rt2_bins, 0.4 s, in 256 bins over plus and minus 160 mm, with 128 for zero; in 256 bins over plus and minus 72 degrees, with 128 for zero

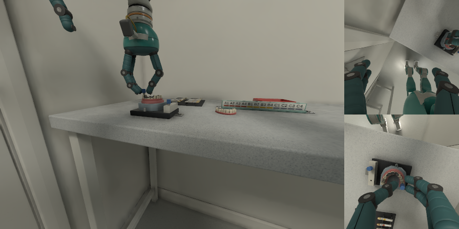R 519 35 72, 0 1 -100, 19 98 1, 14, tips 0 -16 146, 12 14 147, -12 15 146. L 452 231 193, 0 0 -100, 0 -100 0, 126, tips 0 75 145, 12 -74 147, -12 -74 147. Base. Camera 186 -10 79, 96 -10 -24, -11 -99 0

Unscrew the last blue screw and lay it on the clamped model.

0 130 130 128 127 129 40 226 128 128 128 128 128 128 128 128 128 128 128 128 128 128 128 0 128 128 128 128 128 128 128 128 128 128 128 128
